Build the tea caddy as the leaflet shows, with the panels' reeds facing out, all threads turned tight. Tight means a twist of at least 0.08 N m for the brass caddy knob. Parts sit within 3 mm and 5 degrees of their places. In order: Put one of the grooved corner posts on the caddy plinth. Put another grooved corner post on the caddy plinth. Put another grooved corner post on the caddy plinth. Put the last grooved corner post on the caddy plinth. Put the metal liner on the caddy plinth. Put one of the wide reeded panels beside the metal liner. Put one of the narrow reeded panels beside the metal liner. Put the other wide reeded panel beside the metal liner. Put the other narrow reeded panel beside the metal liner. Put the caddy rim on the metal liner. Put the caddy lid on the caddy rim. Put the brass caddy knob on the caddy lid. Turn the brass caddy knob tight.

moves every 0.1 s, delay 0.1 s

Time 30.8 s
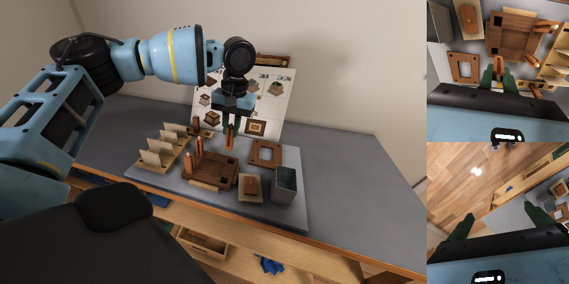C540 R576541254500600500424500565110e612507189 L517583349499600500407499537021e441526339 E540539

L503525496
L500514500
hold
L500500500
hold
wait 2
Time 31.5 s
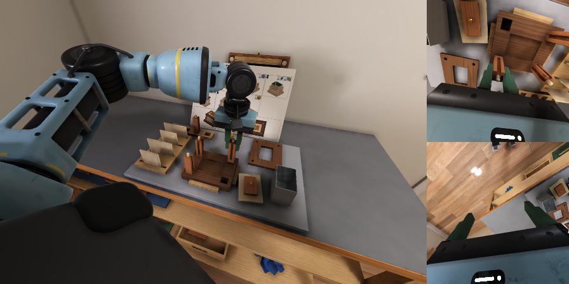C540 R576541254500600500424500565110e612507189 L518590347500600500406500534021e441528340 E540539

L500501501
L500503501
L499505500
L499506500
L500506500
L500506500
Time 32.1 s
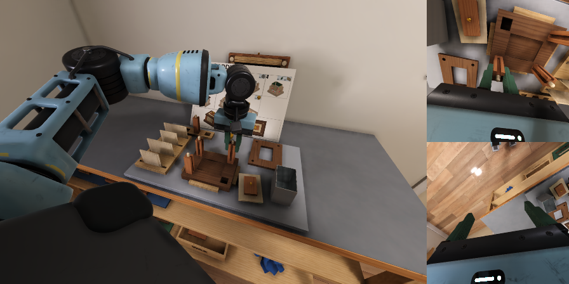C540 R576541254500600500424500565110e612507189 L518592348500600500406500534021e441529340 E540539

L500506500
L500506500
L500505500
L500505500
hold
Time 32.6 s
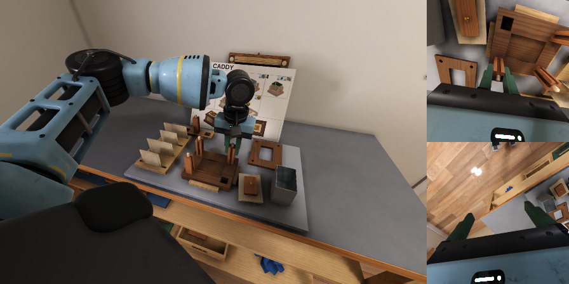C540 R576541254500600500424500565110e612507189 L518595348500600500406500534021e442531340 E540539

L500502500
hold
hold
L500500500
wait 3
L500501500500500500513
hold
L500502500
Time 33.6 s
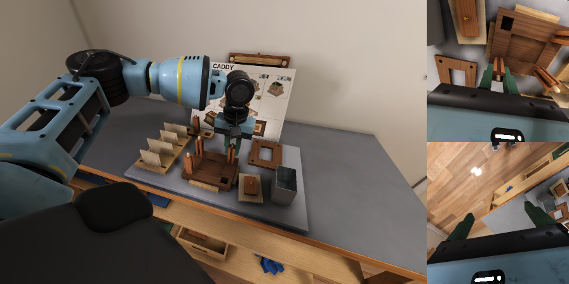C540 R576541254500600500424500565110e612507189 L518595348500600500406500534034e442531340 E540539

hold
L500497500
L500489500
L500478500
L500465500
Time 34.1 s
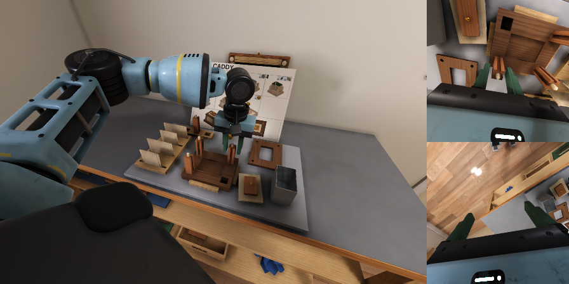C540 R576541254500600500424500565110e612507189 L518591348500600500406500534034e441529340 E540539

L498461502500502500500
L495469508500507501500e498488497
L488481518500516501500e493494498
L479492530500528500500e485501499
L472499539500536500500e482507500
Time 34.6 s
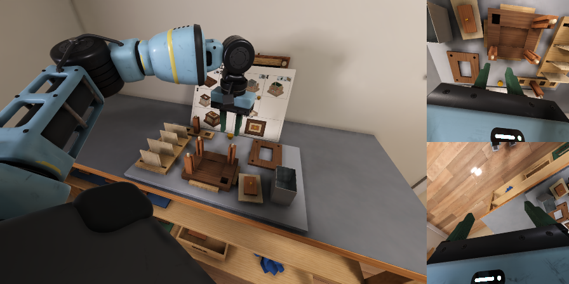C540 R576541254500600500424500565110e612507189 L512577356499600500417499556034e437525339 E540539

L470500542500539500500e484508500
L470500541500540501500e488507500
L471500541500540501500e491507500
L472500541500540500500e494505500
L471503542501540500500
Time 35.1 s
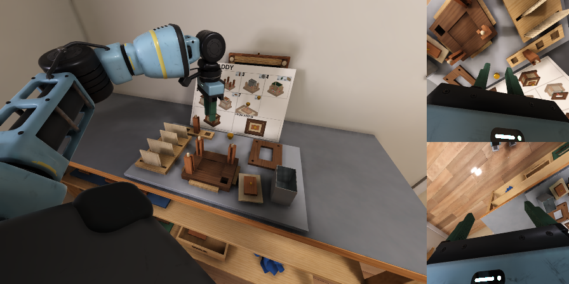C540 R576541254500600500424500565110e612507189 L497577379499600500478500597034e431529339 E540539

L471508541501539500500
L474512537500535500500
L482514526500526500500
L490512516501516500500
L496507507501508501500
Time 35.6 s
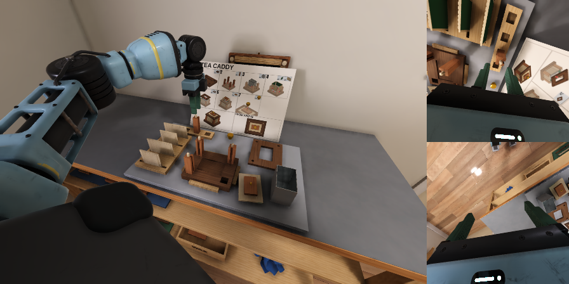C540 R576541254500600500424500565110e612507188 L485583395499600500532500595034e432533340 E540539

hold
hold
L500500500
L500502500
L500510500
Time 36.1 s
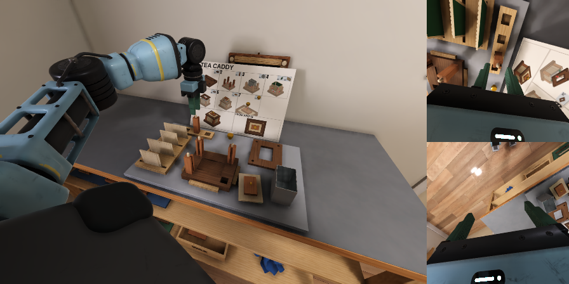C540 R576541254500600500424500565110e612507189 L484583396498600500534500594034e432534340 E540539

L500519500e497504499
L500526500500499499500
L500526500
L500520500500500500500
L501512500500500500466
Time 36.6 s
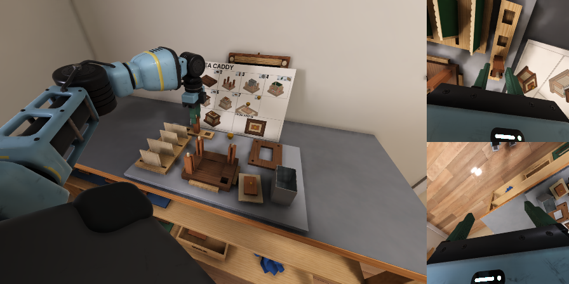C540 R576541254500600500424500565110e612507189 L484595396499600500533500594034e431538340 E540539

L501506499
hold
hold
L500499500
L500492500
L500482500
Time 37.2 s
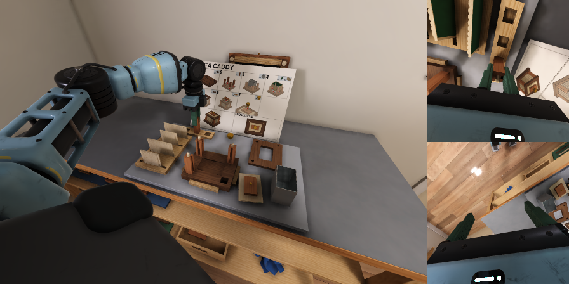C540 R576541254500600500424500565110e612507189 L484596396499600500533500594022e431538340 E540539

L500469500
L501460498500499500500
L503456492500495500500e501480497
L507460482500488501500e497479495
L513471467500478501500
